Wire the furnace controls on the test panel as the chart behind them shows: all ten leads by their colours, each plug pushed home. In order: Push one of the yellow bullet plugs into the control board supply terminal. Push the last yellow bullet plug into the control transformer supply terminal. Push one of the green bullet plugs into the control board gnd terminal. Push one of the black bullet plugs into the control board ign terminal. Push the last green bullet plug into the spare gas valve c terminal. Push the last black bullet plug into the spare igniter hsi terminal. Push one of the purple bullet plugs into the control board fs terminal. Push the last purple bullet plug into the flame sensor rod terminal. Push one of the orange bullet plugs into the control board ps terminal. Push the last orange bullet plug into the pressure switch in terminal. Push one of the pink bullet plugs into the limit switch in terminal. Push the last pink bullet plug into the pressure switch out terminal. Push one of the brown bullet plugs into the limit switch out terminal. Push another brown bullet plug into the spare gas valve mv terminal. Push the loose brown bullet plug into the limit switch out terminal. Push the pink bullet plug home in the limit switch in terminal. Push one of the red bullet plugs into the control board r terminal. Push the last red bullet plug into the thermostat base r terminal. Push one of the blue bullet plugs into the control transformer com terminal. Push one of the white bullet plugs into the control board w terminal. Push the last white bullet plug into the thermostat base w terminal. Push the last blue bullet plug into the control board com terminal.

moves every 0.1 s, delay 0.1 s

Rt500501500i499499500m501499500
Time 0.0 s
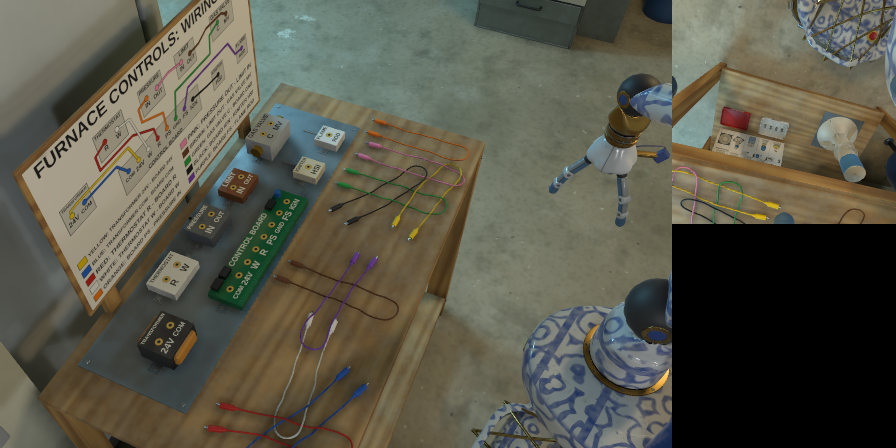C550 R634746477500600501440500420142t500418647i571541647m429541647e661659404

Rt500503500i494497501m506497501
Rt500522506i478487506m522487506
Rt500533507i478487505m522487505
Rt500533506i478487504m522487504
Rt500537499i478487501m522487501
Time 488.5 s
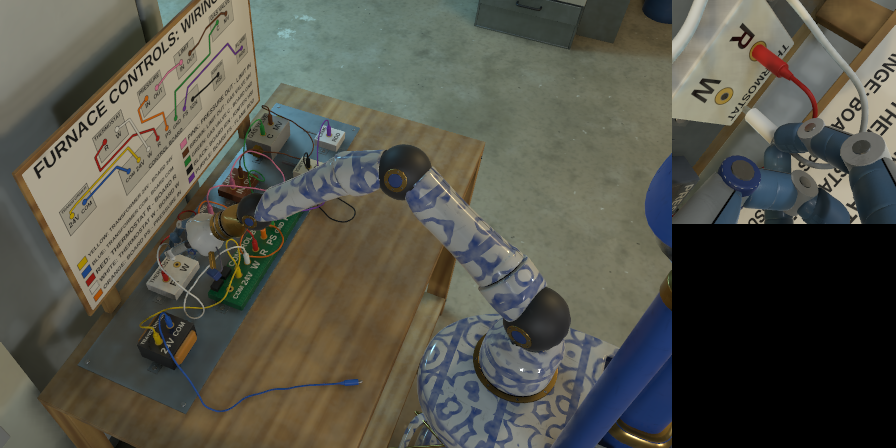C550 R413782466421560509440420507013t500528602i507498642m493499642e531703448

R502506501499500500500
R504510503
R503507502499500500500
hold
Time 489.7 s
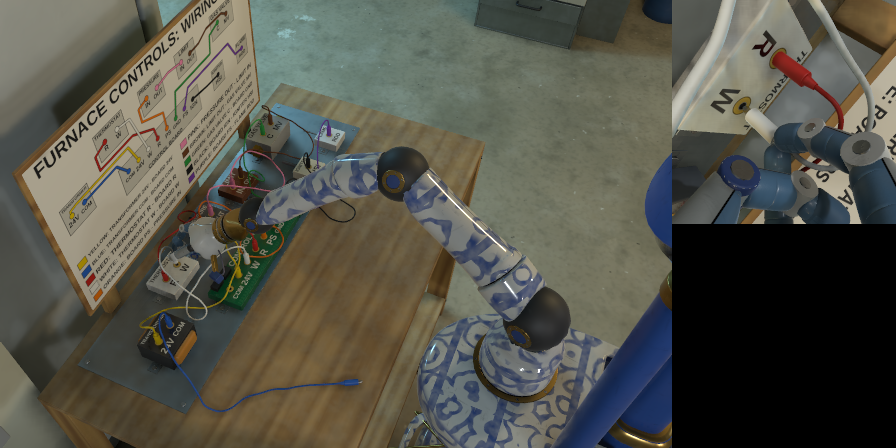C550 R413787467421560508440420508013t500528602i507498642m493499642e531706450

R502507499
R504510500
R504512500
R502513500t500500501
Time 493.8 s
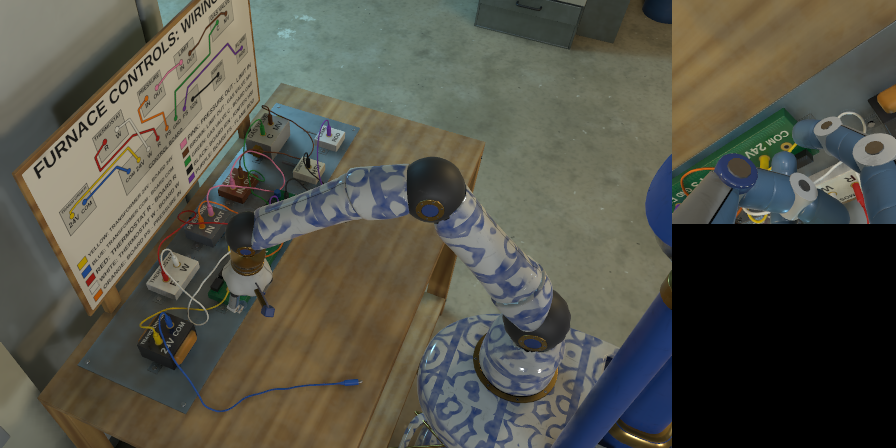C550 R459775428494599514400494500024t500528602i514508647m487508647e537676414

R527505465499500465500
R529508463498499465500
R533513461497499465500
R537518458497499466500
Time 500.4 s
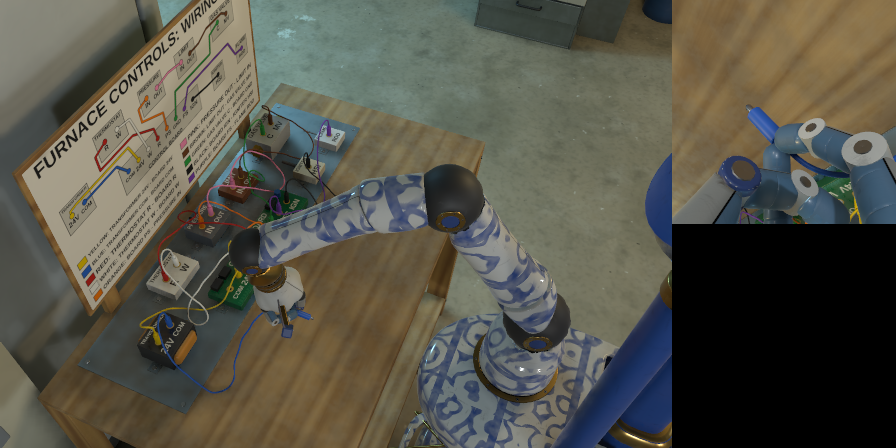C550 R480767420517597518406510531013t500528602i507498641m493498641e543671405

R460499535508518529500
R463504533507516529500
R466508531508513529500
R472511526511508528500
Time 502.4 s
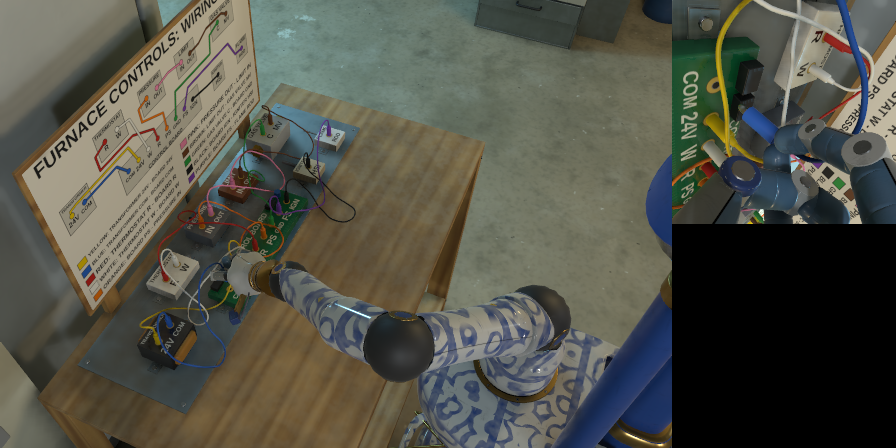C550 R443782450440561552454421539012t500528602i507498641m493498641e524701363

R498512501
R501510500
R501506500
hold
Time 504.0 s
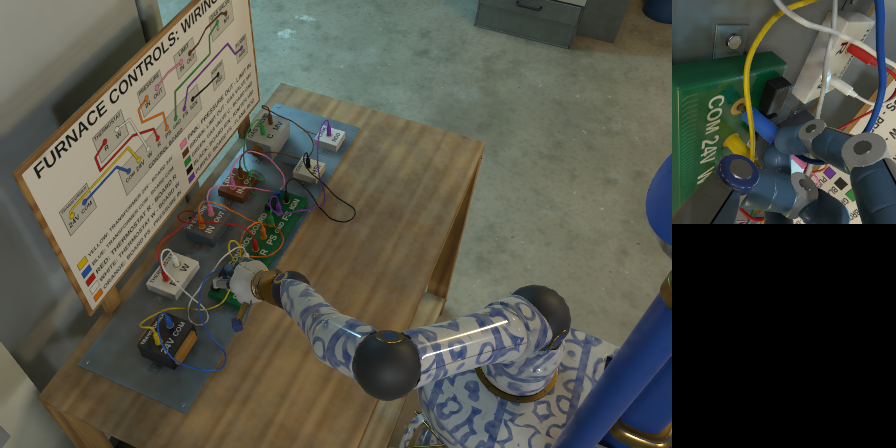C550 R444789451440560552454420539012t500528602i507499641m493499641e521710360

R500502501
R501503499
R501503498
hold
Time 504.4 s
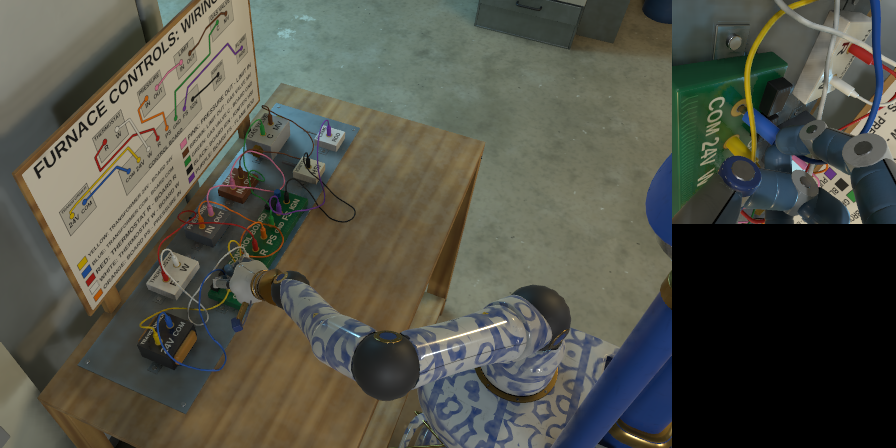C550 R444790451440560552454420539012t500528602i506500641m493500641e520711360

R501502499
hold
hold
hold
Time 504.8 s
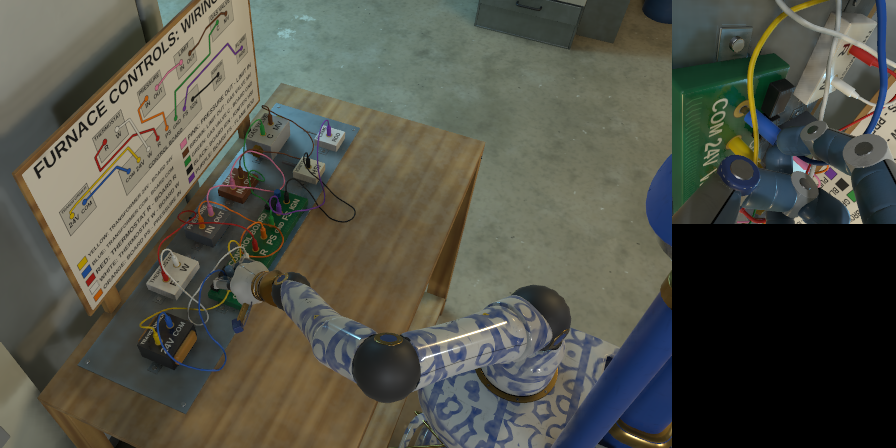C550 R444790451440560552454420539012t500528602i506500642m493500642e521711360

R502502498
R504503496e502505493
R505504496
R504506497t500500499
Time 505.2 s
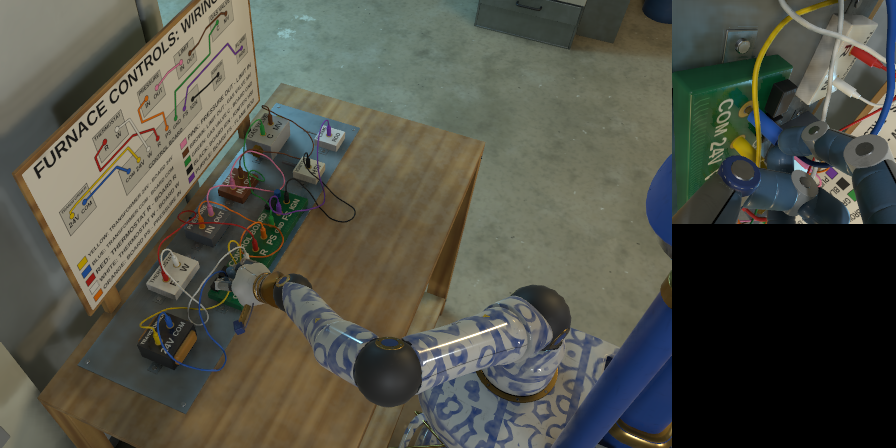C550 R445790450439560552454420539012t500528602i506501642m493502642e521712359

R503508499
R502510499i485495490m515494490
R501511498i485493490
R501510497m515491489
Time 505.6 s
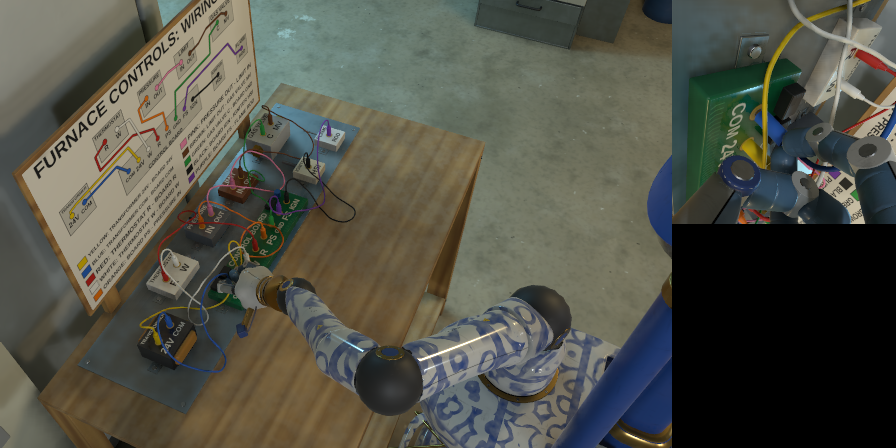C550 R446792449439560553455420538014t500528601i507504642m493504642e521714356

R500507498t500500501
R499505501
R498501502
R497498502
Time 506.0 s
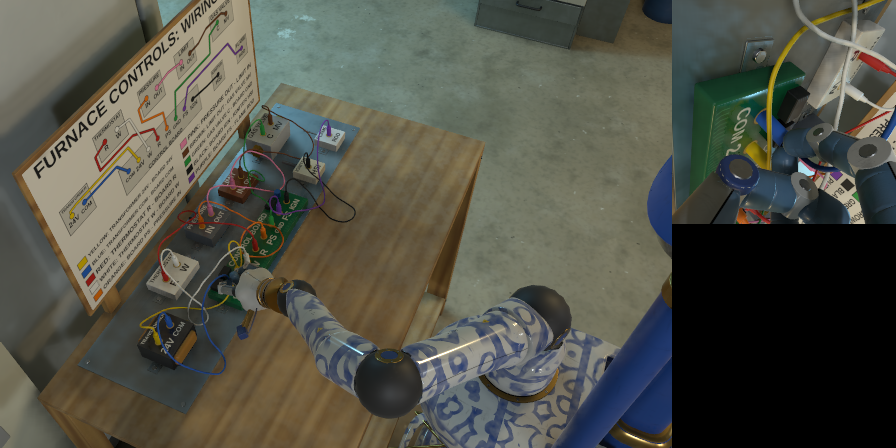C550 R446793449439559553455420538014t500528602i506504643m493504643e521715356

R498495502
R499494501
R500495501
Rt500500499
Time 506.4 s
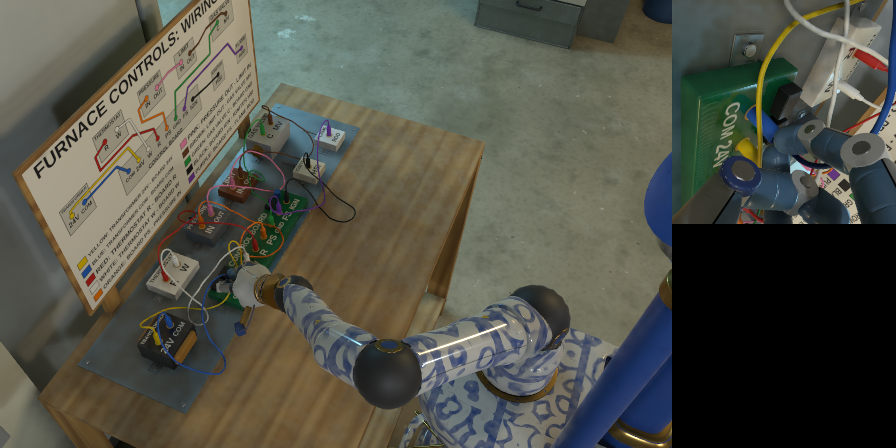C550 R445791450440560552454420539013t500528602i506498641m493498641e521712358

Ri485499491
Rm515499491
Rt500500501i508504504m494504502
Ri514508504m488507502
Rm489506501
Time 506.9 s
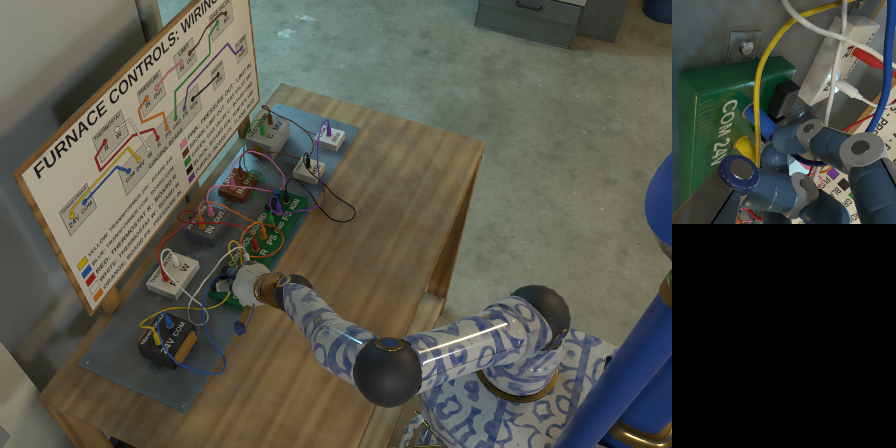C550 R445790450440560552454420539013t500528602i507498642m492498641e521712358

Ri513508503m489507503
Ri501504502m498505503
Rt500500499i496503502m503504504
Ri493501501
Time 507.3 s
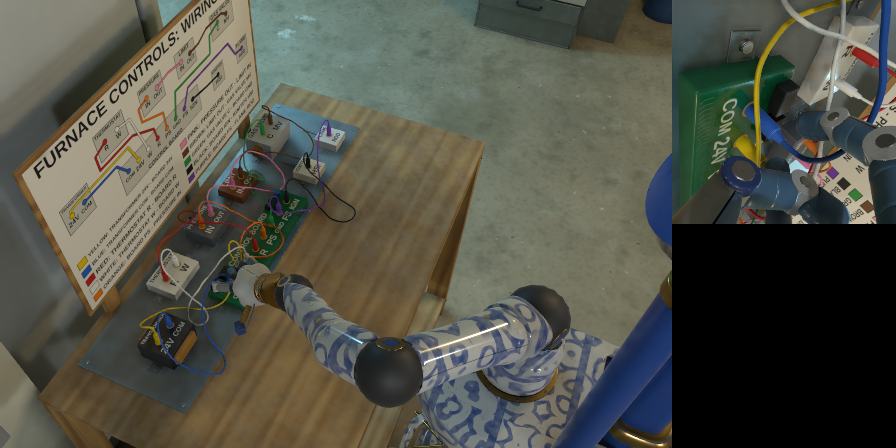C550 R445790450440560552454420539030t500528602i520507646m481506645e521712358

Rt500500499m504501501
Rm503500500
hold
Rt500500501
hold
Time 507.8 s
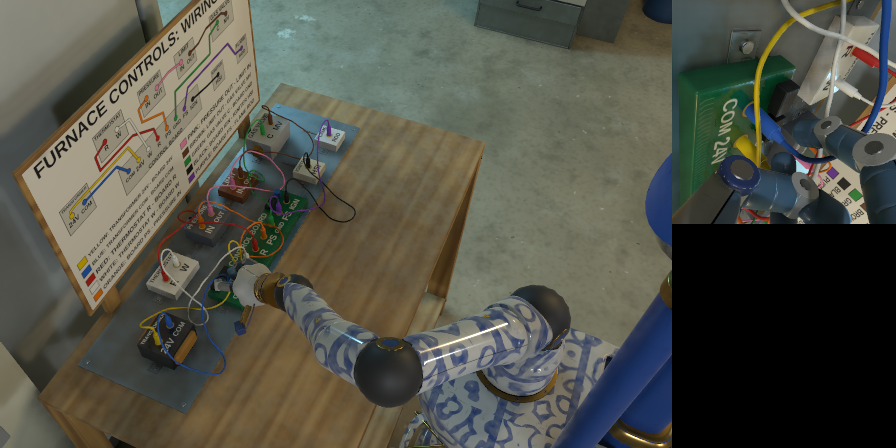C550 R445790450440560552454420539024t500528602i514507647m487507646e521712358

hold
R504495496t500467539i501501500m499501500
R510489491t500458541i506504500m494504500
R515481487t500454535i510507500m489506500
R518476486499500499500t500465514i511507500m488507501e522470494
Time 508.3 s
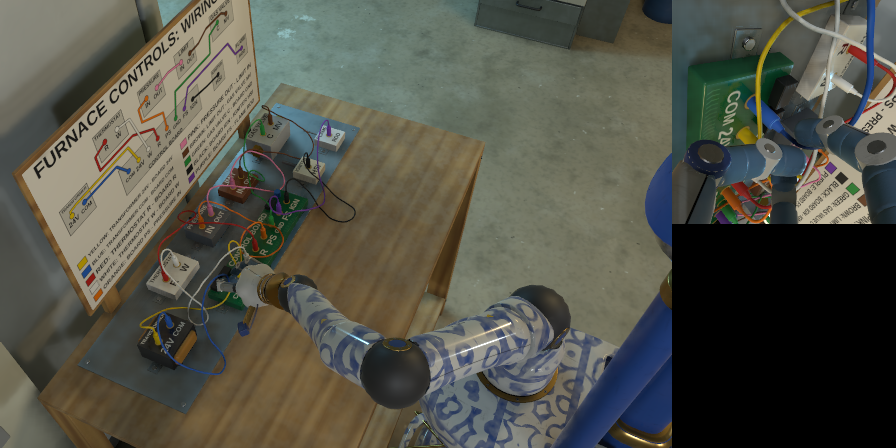C550 R448787447440560552454420539010t500498638i516509647m484509646e523709357

R515478489497500496500t500479505m491505500e521459509
R511483493495499493500e519448530
R508487497494499491500i502501500e520441551
R508487497493499490500t500498500e525440570
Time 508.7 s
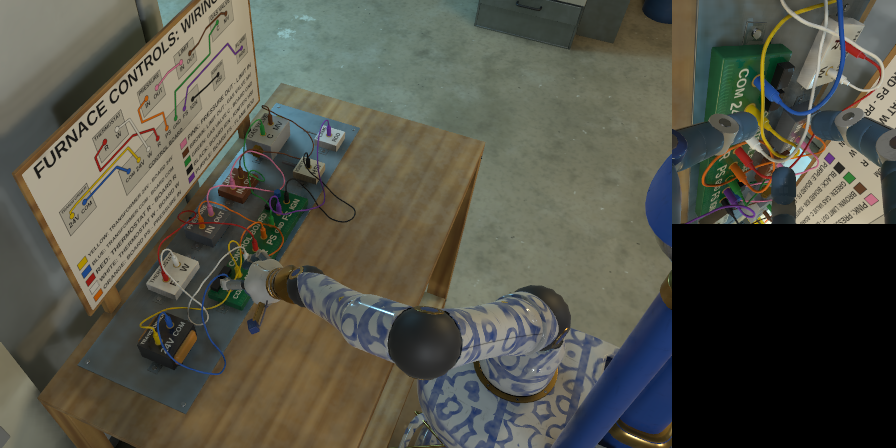C550 R454779443443567548448425542043t500471646i525515647m474515646e532693360

R507484496494498491500e530443586
R505478497494497492500e533455589
R508478497492498491500e531472572
R508479496492498490500
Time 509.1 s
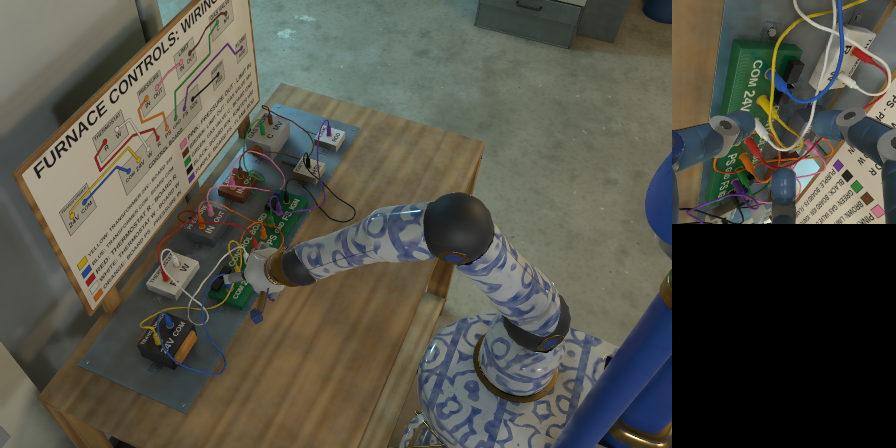C550 R457772441451577541439436546045t500470646i526515647m474515646e543671391

R509481495492497489500
R512483494490496488500
R519484492487496486500
R524486489487496485500
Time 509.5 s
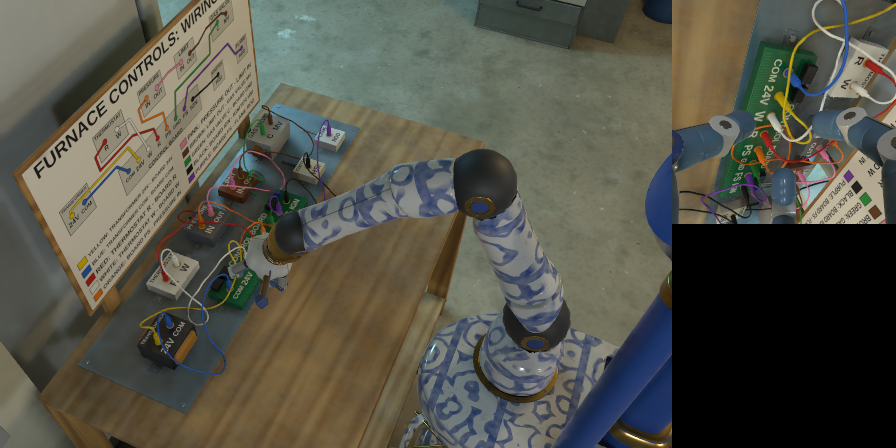C550 R462763439463588530428452550045t500470646i526515647m474515646e553666407

R524491488488496487500
R520496490491497490500
R516499493494499494500
R511500495497500497500
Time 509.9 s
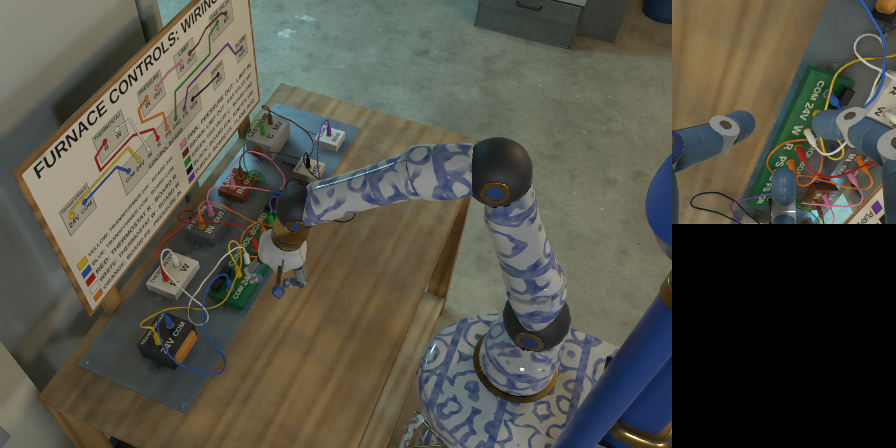C550 R472760434477596516419472551045t500470646i526515647m473515646e558664411

R506500498
hold
hold
hold
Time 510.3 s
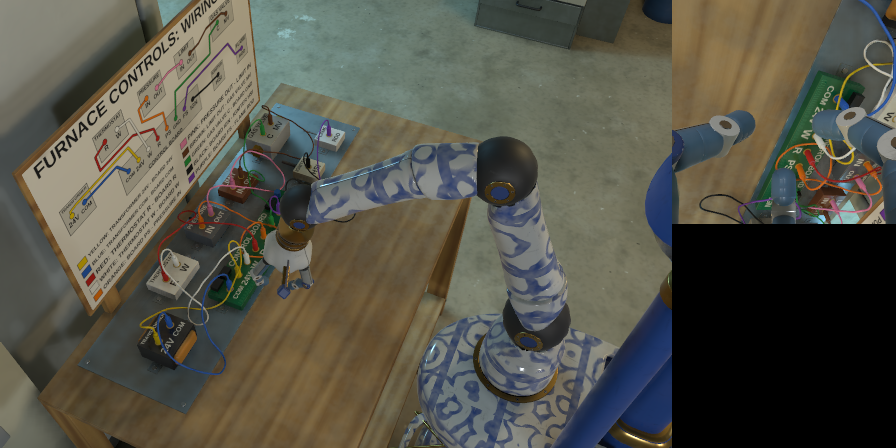C550 R475760433478597514418474552045t500470646i526515647m473515646e560663411

hold
hold
hold
hold
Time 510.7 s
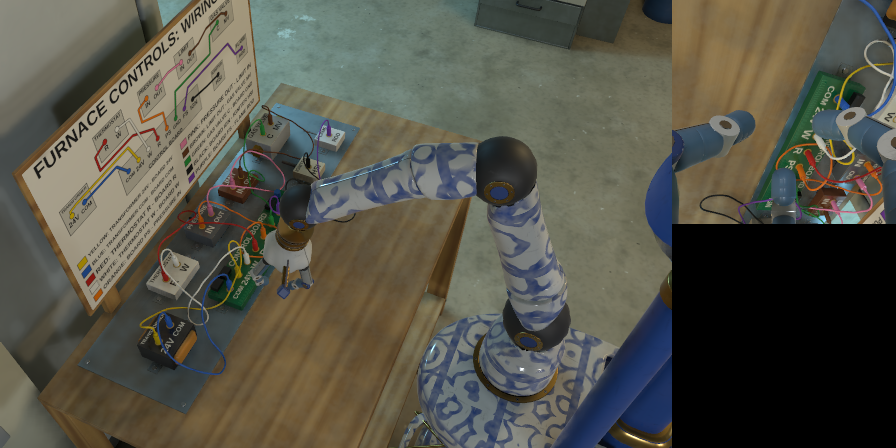C550 R475760433478597514418474552045t500470646i526515647m473515646e560663411

hold
hold
hold
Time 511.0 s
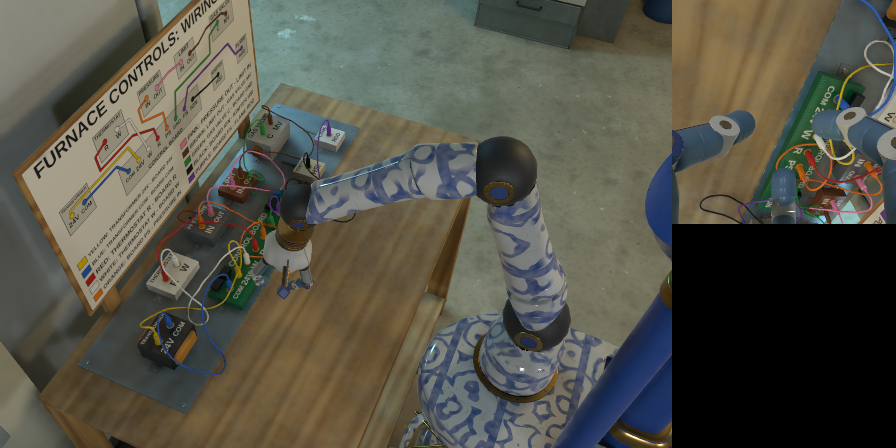C550 R475760433478597514418474552045t500470646i526515647m473515646e560663411

hold
hold
hold
hold
hold
R500500500
done
